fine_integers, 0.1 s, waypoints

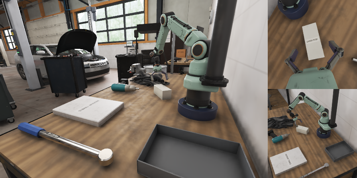R 229 -173 99, -41 50 -77, 77 63 0, 92. Camera 12 616 305, 44 -84 -31, -89 -46 -4
22875,-17330,9864,-10630,-22446,-3876,9200

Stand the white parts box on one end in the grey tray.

22445,-17034,8446,-10490,-22557,-4099,9200
